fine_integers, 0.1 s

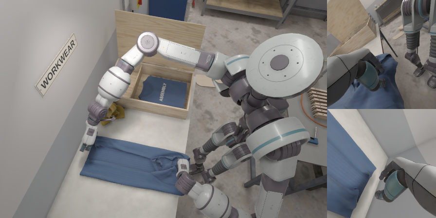R 858 -201 988, 35 -18 -92, 44 90 -1, 42, tips 22 27 154, 30 89 155, 6 89 155. L 344 83 871, 4 -6 -100, 30 95 -4, 22, tips 20 -38 152, 30 -80 155, 6 -81 154. Base. Camera 633 379 2146, -21 -51 -84, -96 29 6
85833,-20055,98798,6131,26706,-1426,4216,2164,2659,15352,2986,8920,15484,561,8909,15500,34371,8265,87115,4714,30562,-800,2240,2049,-3752,15227,2966,-7983,15455,579,-8083,15427,0,0,0

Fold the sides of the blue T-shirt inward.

85832,-20030,98819,6131,26706,-1429,4240,2179,2627,15355,2979,8864,15479,565,8918,15496,34429,8285,87339,4710,30572,-823,2486,2167,-3545,15290,2968,-7987,15460,578,-8157,15446,2,7,-4
